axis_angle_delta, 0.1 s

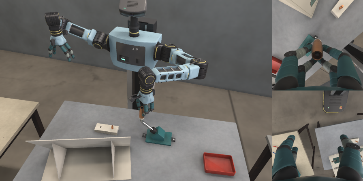R 363 -334 326, 0 0 -100, 0 100 0, 112, tips 19 -66 131, 19 66 131, -19 66 131, -19 -66 131. L 481 225 185, 1 0 -100, -65 -76 0, 18, tips 18 16 129, 19 -18 130, -19 -4 131, -19 4 131. Base. Camera 1244 455 972, -73 -27 -63, -35 94 1

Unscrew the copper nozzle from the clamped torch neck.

right position: 0.0 0.0 0.0; rotation: -0.95 0.30 -0.01 0.1; thumb: 0.0 0.0 0.0; index: 0.0 0.0 0.0; middle: 0.0 0.0 0.0; ring: 0.0 0.0 0.0
left position: -0.4 -1.0 0.1; rotation: -0.01 0.01 1.00 38.5; gripper: 0.3; thumb: 0.0 -3.6 -2.5; index: 0.0 5.1 -5.0; middle: 0.0 4.8 -5.9; ring: 0.0 -4.8 -5.9
